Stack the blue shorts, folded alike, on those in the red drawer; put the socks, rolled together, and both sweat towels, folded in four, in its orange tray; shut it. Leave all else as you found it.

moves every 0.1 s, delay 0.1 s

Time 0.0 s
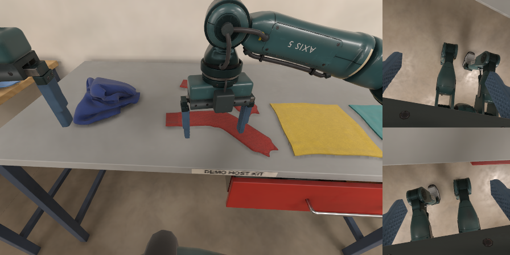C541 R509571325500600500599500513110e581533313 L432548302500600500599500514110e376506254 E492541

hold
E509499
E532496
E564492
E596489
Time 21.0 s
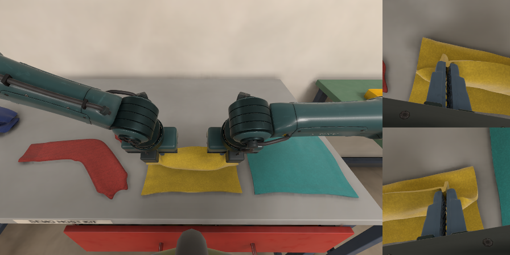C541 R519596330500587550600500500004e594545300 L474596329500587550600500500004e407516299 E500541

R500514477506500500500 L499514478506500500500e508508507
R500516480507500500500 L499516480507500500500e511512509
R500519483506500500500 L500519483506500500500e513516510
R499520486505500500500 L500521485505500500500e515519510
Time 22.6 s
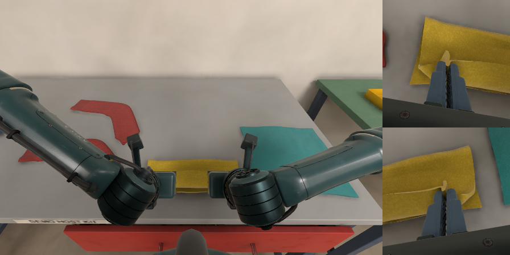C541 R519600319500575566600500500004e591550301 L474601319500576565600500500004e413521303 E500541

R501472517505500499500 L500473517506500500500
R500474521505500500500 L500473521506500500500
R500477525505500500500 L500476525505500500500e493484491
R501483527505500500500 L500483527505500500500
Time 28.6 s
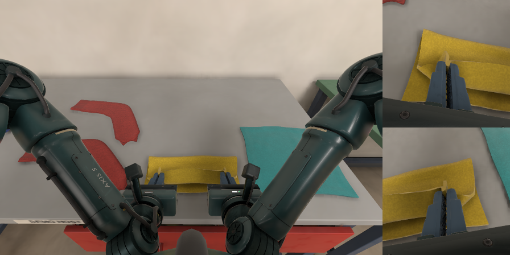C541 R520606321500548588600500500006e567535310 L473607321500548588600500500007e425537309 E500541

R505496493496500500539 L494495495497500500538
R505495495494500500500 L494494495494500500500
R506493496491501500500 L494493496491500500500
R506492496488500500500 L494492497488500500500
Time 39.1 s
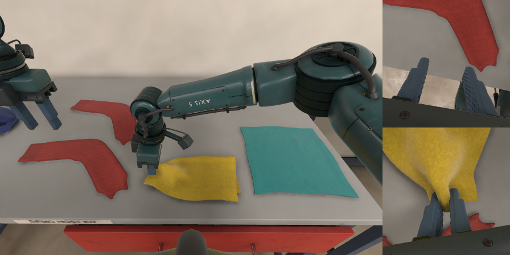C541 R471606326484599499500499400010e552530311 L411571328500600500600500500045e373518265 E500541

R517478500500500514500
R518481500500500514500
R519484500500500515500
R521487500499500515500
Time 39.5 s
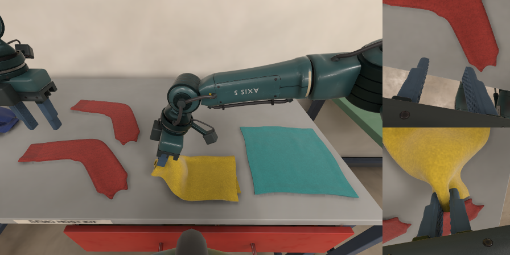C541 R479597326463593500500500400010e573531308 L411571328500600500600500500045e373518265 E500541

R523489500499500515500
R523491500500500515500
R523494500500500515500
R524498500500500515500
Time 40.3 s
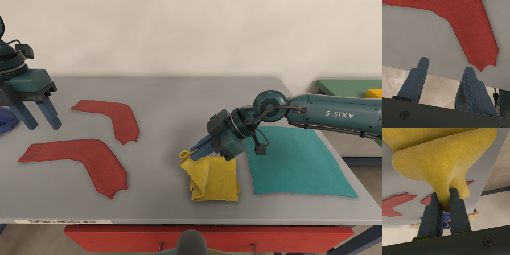C541 R500593326426567499501500400010e608548289 L411571328500600500600500500045e373518265 E500541

R523512501500500512500
R521515500500500510500
R519517500500500509500
R517520500500500508500
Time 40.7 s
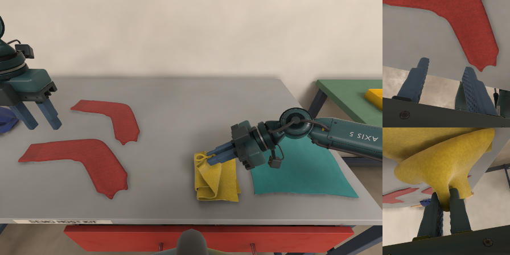C541 R510598326415553499501500400010e615558279 L411571328500600500600500500045e373518265 E500541

R514521500500500505500
R508514500500500502500
R503505500
hold
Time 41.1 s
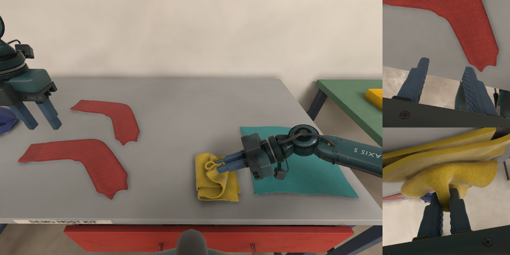C541 R515605326412547499501500400010e616562276 L411571328500600500600500500045e373518265 E500541

hold
R500496500500500506500
R500492501500500512500e501510493
R501492501500501514500e501511492
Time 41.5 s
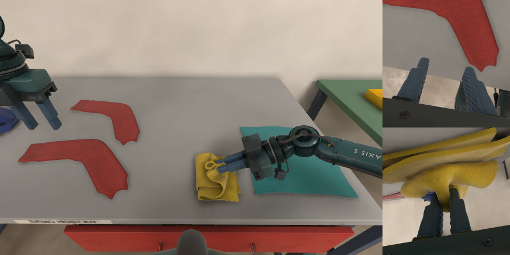C541 R515604326409542499501500400010e616565274 L411571328500600500600500500045e373518265 E500541

R502493501500501514500
R502495500500500514500
R502496500500500514500
R502497500500500514500
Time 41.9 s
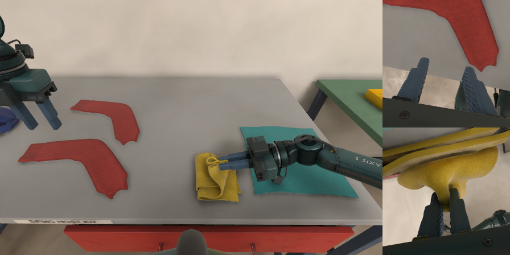C541 R516601327402522499501500400010e616571271 L411571328500600500600500500045e373518265 E500541

R502497500500500513500
R501498500500501508500
hold
hold
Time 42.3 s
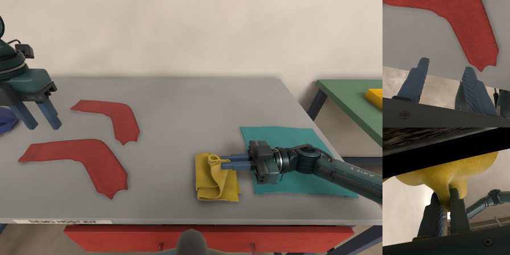C541 R517600327400507500500500400010e614576269 L411571328500600500600500500045e373518265 E500541

hold
R506500500499499499540
R514500501499499498540
R523498501500500496540
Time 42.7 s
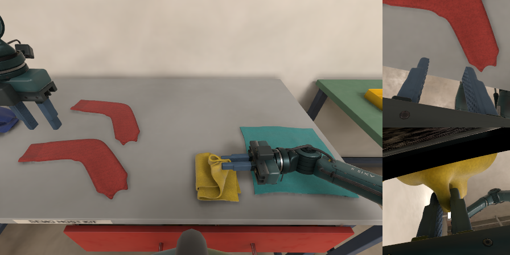C541 R519600327400508499501500400022e615574268 L411571328500600500600500500045e373518265 E500541

R530494500500500493533
R531491499500500490500
R528489499500500489500
R522488500500500486500
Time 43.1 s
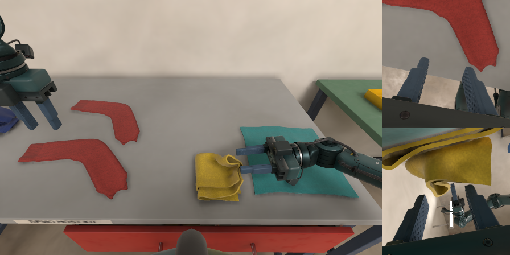C541 R531597327402520500500500400058e622565264 L411571328500600500600500500045e373518265 E500541

R517488500500499484500
R514488500500499483500
R513487500500500482500
R511485500500500481500
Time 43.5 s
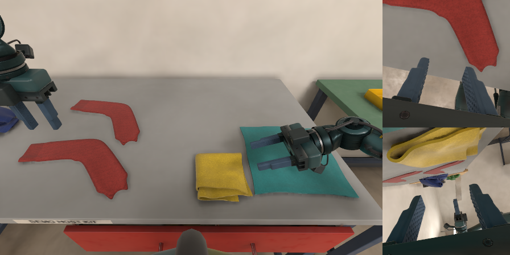C541 R539592327410543499501500400059e625556262 L411571328500600500600500500045e373518265 E500541

R510484500499500482500
R508482500500500482500
R506483500500500483500
R502489500500500490500
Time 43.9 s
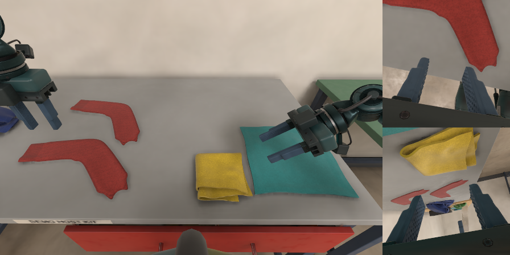C541 R543584327425567500500500400059e625549265 L411571328500600500600500500045e373518265 E500541

R500497501500500497500
R500500500
hold
R500500500
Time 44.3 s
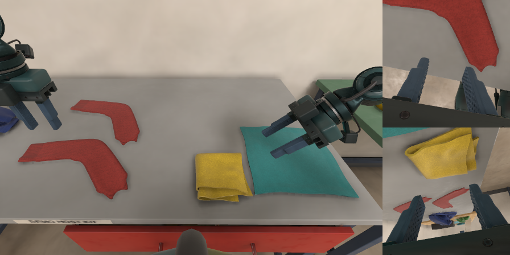C541 R543582327430571500500500400059e625549266 L411571328500600500600500500045e373518265 E500541

B500498500
B500494500
B500490500
B500486500
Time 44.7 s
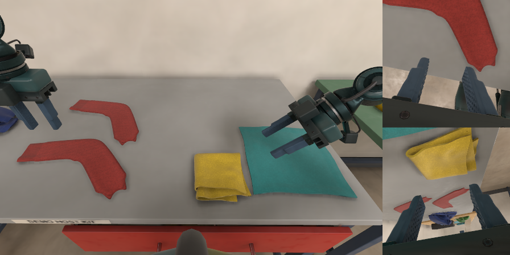C541 R544582327429571500500500400059e625549266 L411571328500600500600500500045e373518265 E500541

B500483500
B500479499
B500475499
B500472500
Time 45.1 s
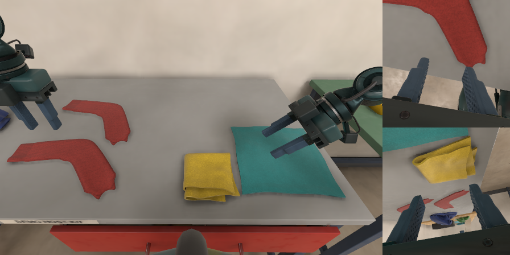C541 R544582327429571500500500400059e625549266 L411571328500600500600500500045e373518265 E500541

B500470500
B500468500
B500466499
B500465499
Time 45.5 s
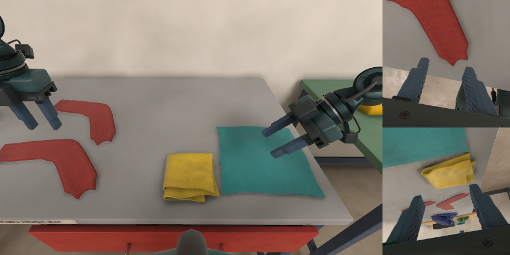C541 R543582327429571500500500400059e625549266 L411571328500600500600500500045e373518265 E500541

B500464500
B500463500
B500463499
B500463499
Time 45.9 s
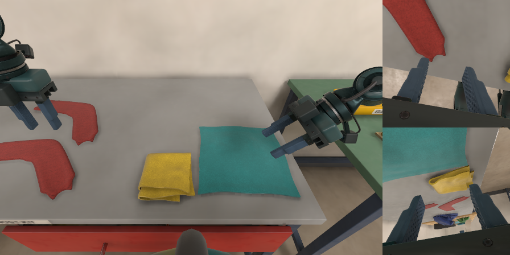C541 R543582327429571500500500400059e625549266 L411571328500600500600500500045e373518265 E500541

B500464500
B500465500
B500467499
B500469499
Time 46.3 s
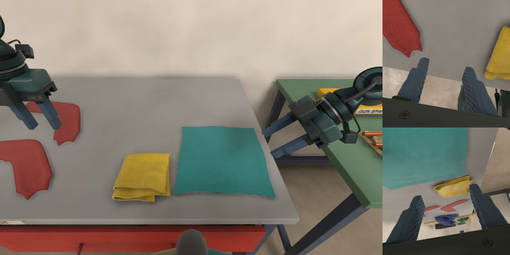C541 R543582327429571500500500400059e625549266 L411571328500600500600500500045e373518265 E500541

B500471500
B500473500
B500477500
B500481500
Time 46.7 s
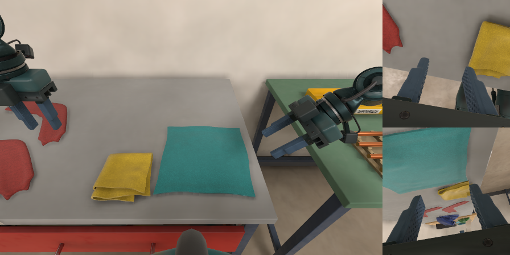C541 R543582327429571500500500400059e624549266 L411571328500600500600500500045e372518265 E500541

B500484500
B500487500
B500491500
hold
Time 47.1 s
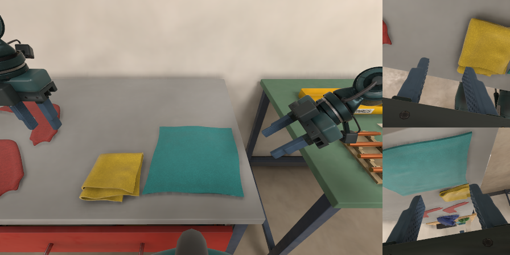C541 R543582327429571500500500400059e624549266 L411571328500600500600500500045e372518265 E500541

hold
hold
R498501504502494497480 L513503507500500500495
R497502508504487493500 L527505513
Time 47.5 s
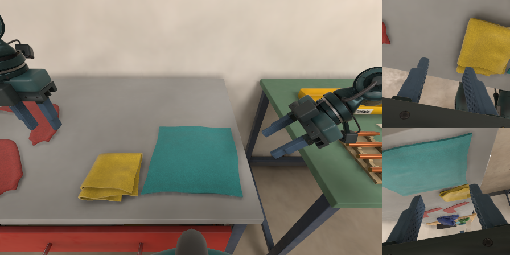C541 R543582328431572498504501400059e624549268 L413572330500600500600500500043e374517267 E500541

R497503511505485492500 L531507516500501500500
R496503510505485492500 L529507516
R496503510505485491500 L528508515
R496504512505485491500 L528509516e521494523
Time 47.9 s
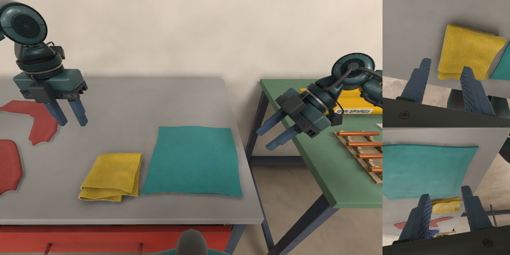C541 R541584332442581489528506404039e617549279 L426575337499600500600501500040e382515278 E500541

R496504513504486492500 L527509516e521495521
R495504513505486492500 L527510516500501499500e521499521
R495505514505486492500 L525511516
R495505515505485492500 L525511517
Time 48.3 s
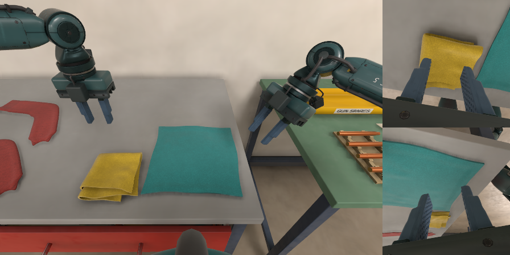C541 R539586338456588483549508413039e609548289 L438579344500600499600500499040e391514287 E500541

R495505515505485492500 L524511517
R494506515505485492500 L523512516
R494506516505486492500 L522513516501501500500
R494506517505486492500 L522514517
